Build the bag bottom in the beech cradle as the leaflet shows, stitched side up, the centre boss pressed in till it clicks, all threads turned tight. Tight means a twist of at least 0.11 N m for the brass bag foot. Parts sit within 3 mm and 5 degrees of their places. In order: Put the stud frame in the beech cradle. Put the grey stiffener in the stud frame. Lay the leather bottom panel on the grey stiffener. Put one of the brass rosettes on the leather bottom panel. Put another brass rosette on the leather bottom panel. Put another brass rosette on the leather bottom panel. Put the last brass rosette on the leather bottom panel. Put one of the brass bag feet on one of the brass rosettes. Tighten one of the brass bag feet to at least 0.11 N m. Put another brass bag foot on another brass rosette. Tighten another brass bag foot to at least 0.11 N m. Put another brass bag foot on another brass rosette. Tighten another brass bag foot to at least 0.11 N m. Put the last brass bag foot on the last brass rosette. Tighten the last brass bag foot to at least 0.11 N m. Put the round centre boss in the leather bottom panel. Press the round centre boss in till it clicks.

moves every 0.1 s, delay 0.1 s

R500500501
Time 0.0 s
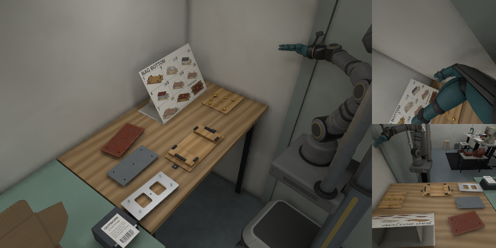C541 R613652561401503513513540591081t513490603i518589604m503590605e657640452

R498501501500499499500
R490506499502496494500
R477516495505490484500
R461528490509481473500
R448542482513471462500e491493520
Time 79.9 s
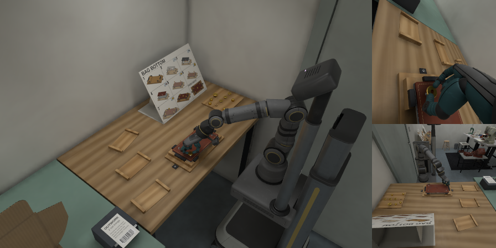C541 R507742476500600500400500491008t514524590i515553592m506537554e609678478

R500503501
R500503501
R500504501
R500499501
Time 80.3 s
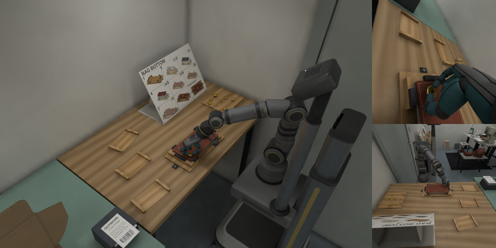C541 R507743476500600500400500491008t514525590i515553592m506537554e609678478

hold
hold
hold
R500500501
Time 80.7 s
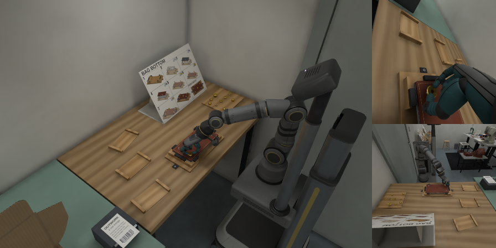C541 R507742476500600500400500491008t514525590i515553592m506537554e609678478

hold
R500499501
R500498501
R500497500
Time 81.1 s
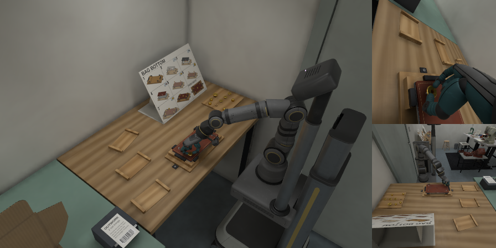C541 R507742476500600500400500491008t514525590i515553592m506537554e609678478

R500497499501500500500
hold
hold
R500499500500501499500t500503499i501496498
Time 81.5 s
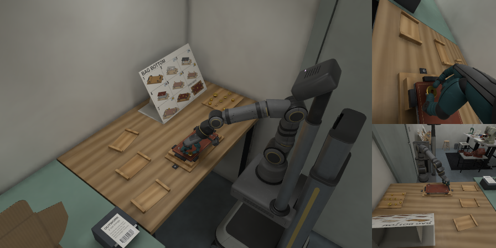C541 R507742476500600501400500491008t514525590i515553592m506537554e609678478

hold
R500500501
hold
hold
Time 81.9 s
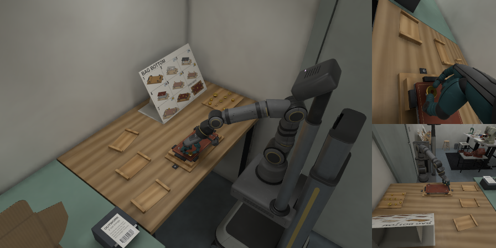C541 R507741476501600501400501492009t514524590i515553591m506537554e609678478

R500501501499500501500
hold
R500502501
R500502501
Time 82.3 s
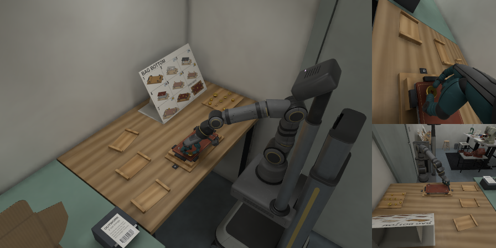C541 R507742476500600500400500492009t514524590i515553591m506537554e609678478

R500503501
hold
R500503501
R500503501
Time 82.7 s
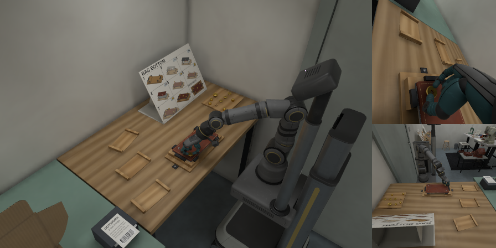C541 R507743476500600500400500492009t514524591i515553591m506537554e609678478

R500504501
R500504501
R500503501
hold
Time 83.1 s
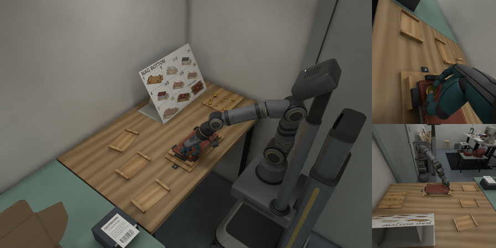C541 R507744476500600500400500492009t514524591i515553591m506537554e609678478

hold
hold
Rt500502499i500498499
Rt500499500i500499500
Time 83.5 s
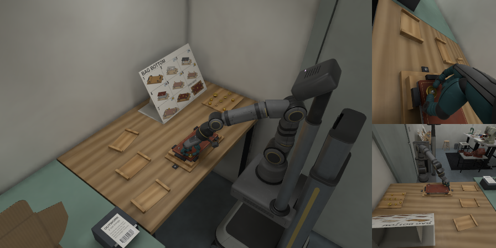C541 R507744476500600500400500492009t514524591i515553591m506537554e608678478

R500500501i500501500
Rt500498500i500502500
Rt500498500i500503500
Rt499494500i499507500m500499502
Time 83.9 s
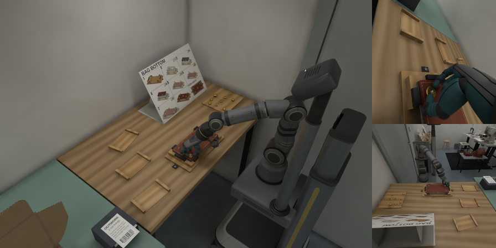C541 R507744476500600500400500492011t514523591i515554591m506537554e608678478

Ri499507500m500500505
Rm500500505
Rt500498500m500500505
Rm500500504
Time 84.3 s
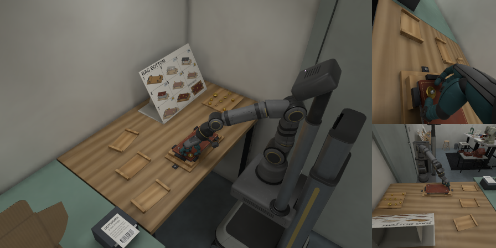C541 R507744476500600500400500492019t513517591i514561591m506537559e608678478

R500496501
R500490501
R503485507500502500500
R507482517500506500500
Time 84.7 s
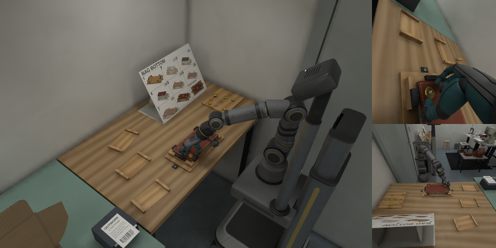C541 R507743476500600500400500492020t513516591i514561591m506537562e609678478

R512483531500511500500
R518486546500516500500
R523491557500520500500
R526496564500523500500
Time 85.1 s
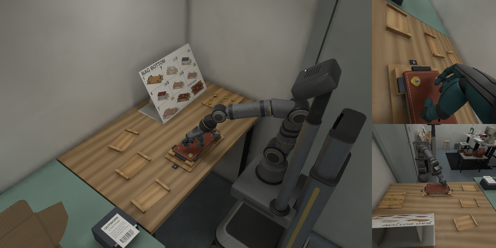C541 R511738486499600500400499504020t513516591i514561591m506537562e613678476

R527499566500524500500
R527500567500524499500
R527500567500524499500
R527501567500524499500
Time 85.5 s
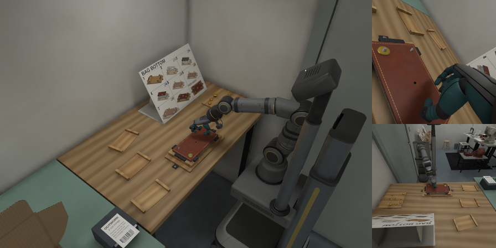C541 R520737507499600499405500531020t513516591i514561591m506537562e617679472

R527501567501524500500
R527501568501524500500
R527501568501524500500
R527501567500524499500
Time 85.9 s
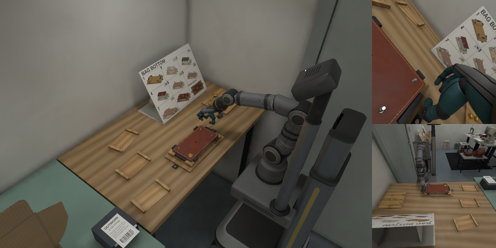C541 R528737529499600500416500555020t513516591i514561591m506537562e615679472

R527501567501524499500
R527501567501524499500
R527501568501524500500
R527501568501524500500
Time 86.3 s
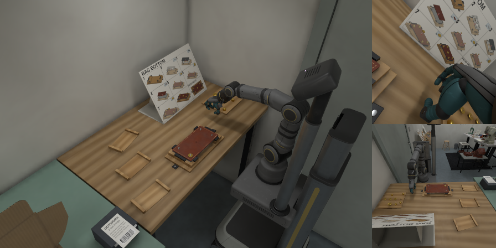C541 R537738551500600500434500575020t513516591i514561591m506537562e610678477

R526503567501524500500
R526507567501524500500
R525511564500523500500
R524514561500522500500
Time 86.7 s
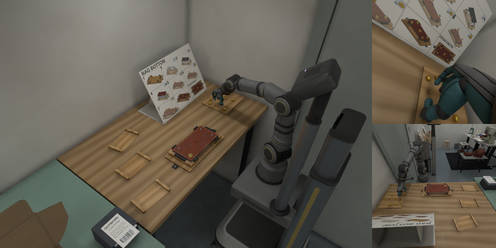C541 R546739573500600500457500590020t513516591i514562591m506537562e605678486

R520514551501518500500
R515512538501514500500
R509508524501509500500
hold
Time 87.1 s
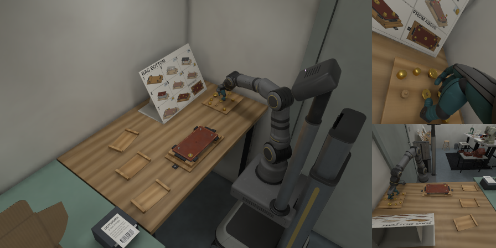C541 R552743589500600500476500597020t513516591i514562591m506537562e601679497

hold
R500500502
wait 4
R499500499
hold
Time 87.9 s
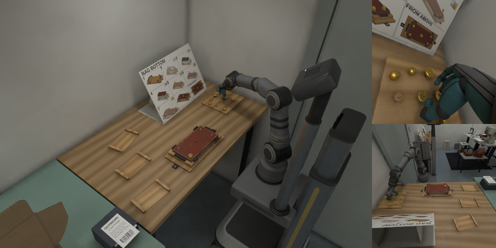C541 R553744591500600500478500598020t513516591i514562591m506537562e600680500

hold
hold
hold
R500503500
R501507500
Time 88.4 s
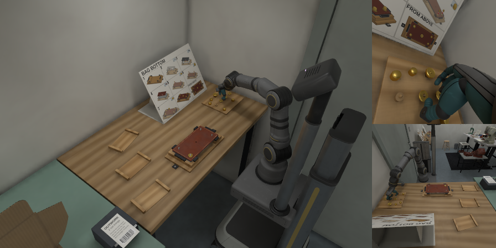C541 R553744590500600500478500598020t513516591i514562591m506537562e600680499

R501513500
R501517500
R500517500
R500514500
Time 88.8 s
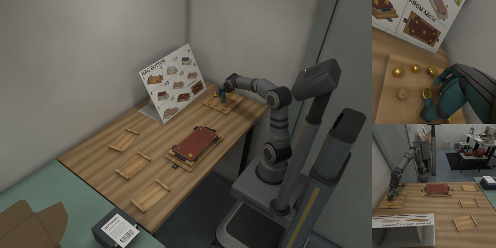C541 R553748590500600500478500598020t513516591i514562591m506537562e600680500

hold
hold
hold
hold
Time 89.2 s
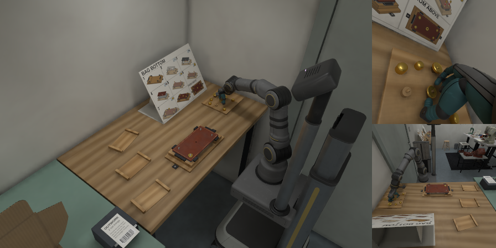C541 R553751590500600500478500598020t513516591i514562591m506537562e599680501

Rt500503500i500497500
Rt501505500i500495500
hold
Rt501504500i501495500
Ri500495500
Rt500502500i500495500
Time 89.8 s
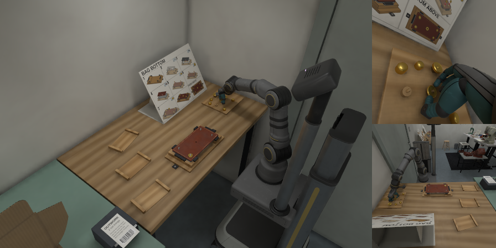C541 R553751590500600500478500598013t514521591i514556591m506537562e599680501

Rt500499500i500499500
Rt499500499i500499499
Rt500502498i501498498m500500497
hold
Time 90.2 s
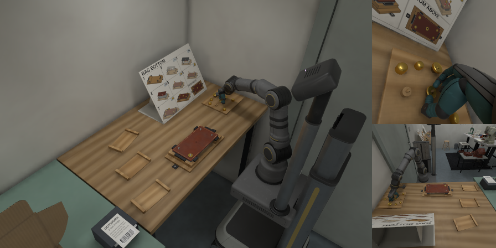C541 R553751590500600500478500598012t514521591i515554592m506537562e599680501

Rt501504499i501496499
Rm500500497
hold
Ri500496499m500500497
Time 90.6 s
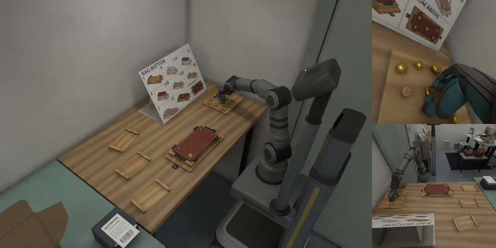C541 R553751590500600500478500598010t515523590i515554591m506537559e599680501

hold
R500499501m500500498
R500495501
R498488497500499500500
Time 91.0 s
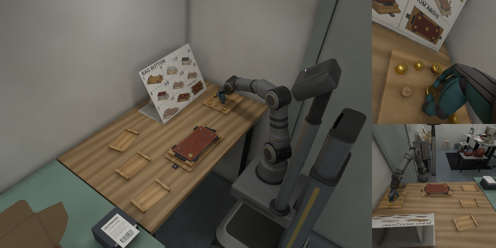C541 R553750590500600500478500598009t515524590i515554592m506537556e599680501

R495480492500496500500
R489477481500491500500
R482478469500487500500
R475483457500483500500
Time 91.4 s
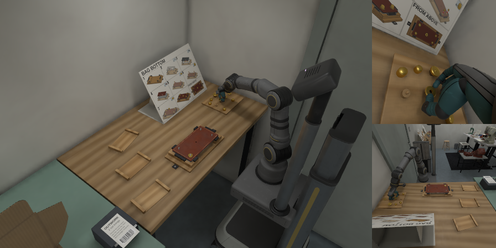C541 R552746589500600500476500597009t515524590i515553592m506537555e600680498

R469489447500480500500
R466493442499478500500
R464495439499477500500
R464495439499477500500
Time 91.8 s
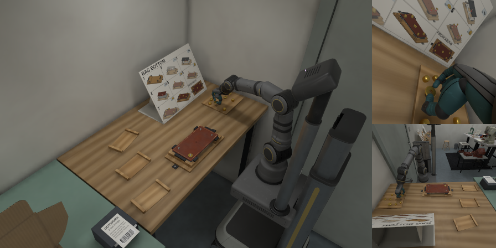C541 R543741572500600501455499589009t515524590i515553592m506537555e603678489

R464495439500478500500
R465495439500478500500
R464496439499478500500
R464496439499477500500
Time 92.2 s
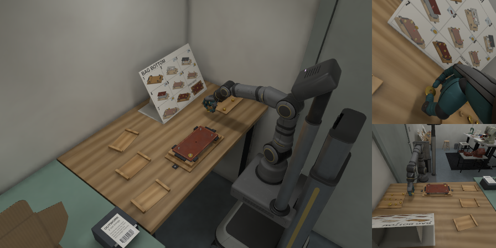C541 R531739552500600501434499575009t515524590i515553592m506537555e607678481

R464495439499477500500
R465495438499477500500
R465495438499478500500t499501500i501496498m500500499
R464496439499478500500
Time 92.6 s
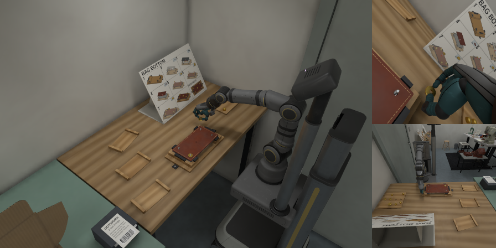C541 R519738532500600501417500556009t515524590i515553592m506537555e608678479

R464497439499478500500t499502499i501494498
R464498439499477500500
R465499439500477500500t500504498
R465500440500478501500
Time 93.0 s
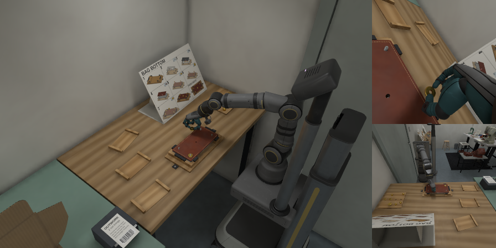C541 R508737511501600500406500533009t515523591i515552592m506537554e606678480

R467501444500479501500
R472501452499482501500
R479501464499487500500
R487500478499492500500
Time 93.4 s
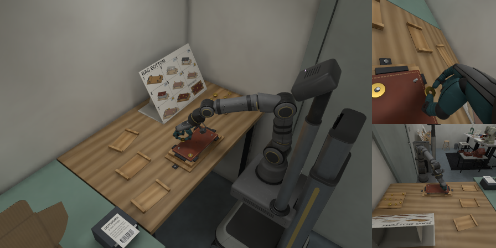C541 R497737492500600501400500510009t515523591i515552592m506537554e600678484

R494500489
hold
hold
R500500501
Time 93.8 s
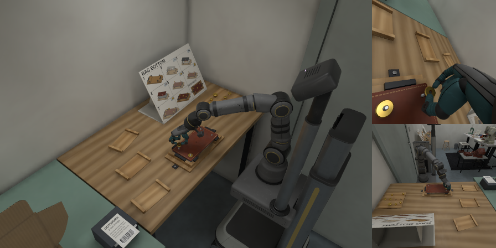C541 R494737486500600500400500503009t515523591i515552592m506537554e597678485

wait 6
R500500502
R500502502
R500503502
R500505501
R500506501
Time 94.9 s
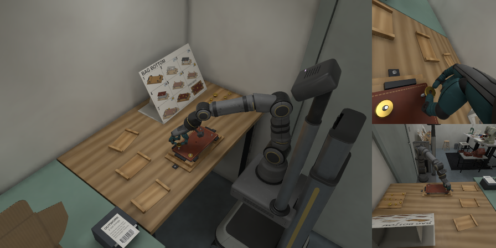C541 R493738487500600500400500503009t515523591i515552592m506537554e597678486

R500506501500499501500
R500506501
R500506501
R500505501
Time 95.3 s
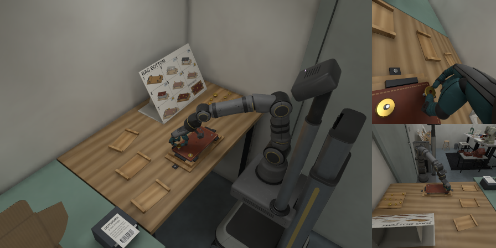C541 R493740487500600500400500502009t515523591i515552592m506537554e597678486

R500504501
R500503501
hold
R500502501
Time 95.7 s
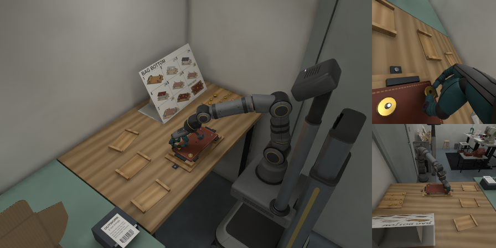C541 R493742487499600500400499502009t515523591i515552592m506537554e596679486

R500503501
R501504501
R501504500
R501504500
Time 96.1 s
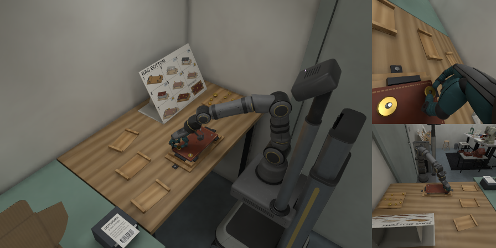C541 R493743487499600500400499502009t515523591i515552592m506537554e596679486

R500502501
R500501501
hold
hold
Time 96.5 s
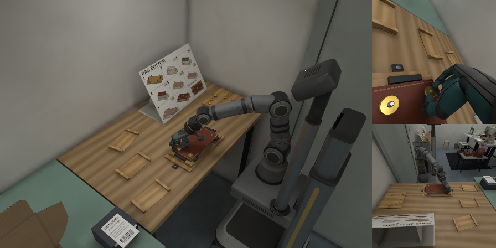C541 R494744487499600500400499502009t515523591i515552592m506537554e596679486

Rt499502499i500497499
Rt499500500i500499500
Rt500499500i500501500
Rt500498500i500502500
Rt500497500i500503500
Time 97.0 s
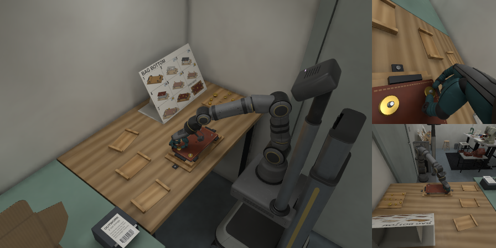C541 R494744487499600500400499502010t514523591i515553592m506537554e596679486

Rt499493501i499508500m500499503
Rt499495500i499508499m500500505
Rm500499506
Rm500500505
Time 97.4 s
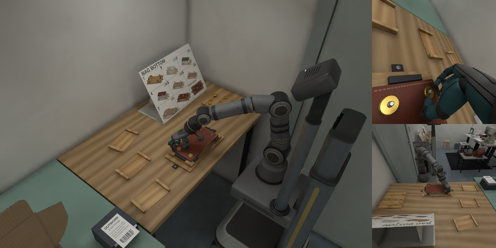C541 R494744487499600500400499502019t514517591i514561592m506536557e596679486

Rt500500499
R500496501m500501502
R500491501
R503486506500502500500
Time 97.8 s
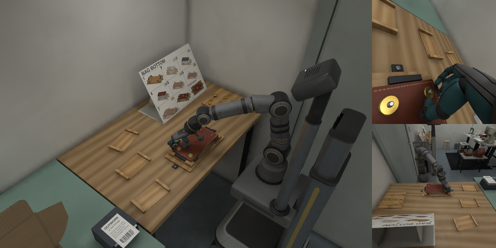C541 R493743487499600500400499502020t514517590i514562591m506537562e596679486

R508484514500504500500
R516485527500508500500
R523488540500512500500
R530493551500515499500
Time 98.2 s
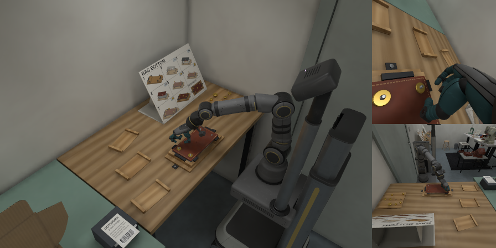C541 R496738492499600500400499507020t514517590i514562591m506537562e599678485

R533496557500517499500
R536499560500517499500
R536500561500517500500
R536501560500517500500e509500490
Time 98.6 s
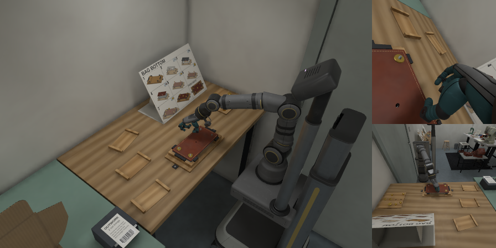C541 R507737510500600500403500526020t514517590i514562591m506537562e605678481

R536501560500518500500
R536501561500518499500
R536501561500518499500
R536501561500518499500
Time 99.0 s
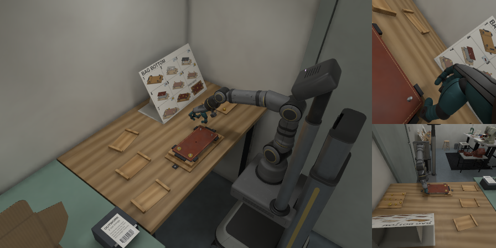C541 R517737527499600500409499542020t514517590i514562591m506537562e608678479

R536501561500518500500
R536501561500518500500
R536501561501517500500
R536501560501517499500
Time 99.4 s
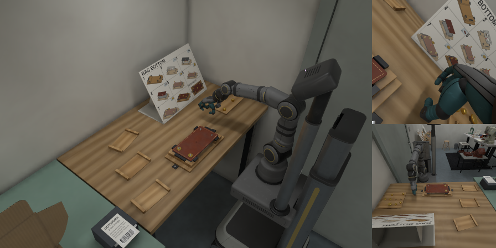C541 R529738547499600499420500560020t514517590i514562591m506537562e607677481

R536501560501517499500
R536501560500518499500
R536502561500518500500
R536504560500518500500
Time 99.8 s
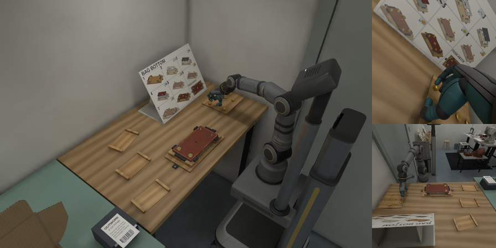C541 R542738569500600500435500576020t514517590i514562591m506537562e605678487

R536507560501518500500
R535510558501517500500
R532513554501516500500
R527513545501514500500
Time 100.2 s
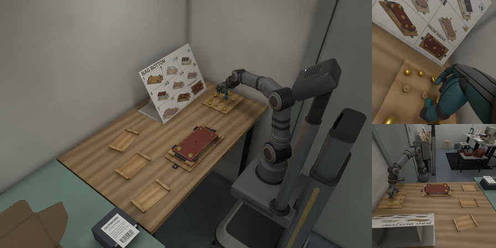C541 R552740586500600499449500586020t514517590i514562591m506537562e602679496

R520511534501511499500
R512507521
R506504511
R502502504500501500500
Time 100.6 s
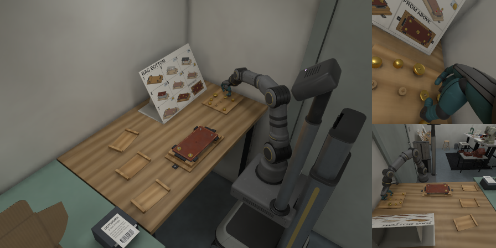C541 R560744599500600500461500592020t514517590i514562591m506537562e600681504

hold
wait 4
R500499499
hold
hold
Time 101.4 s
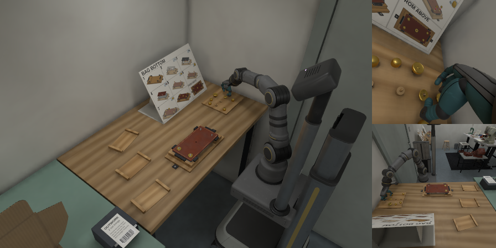C541 R560744600500600500462500592020t514517590i514562591m506537562e600682505

R499500500
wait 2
R500503501
R500507501
R500513501
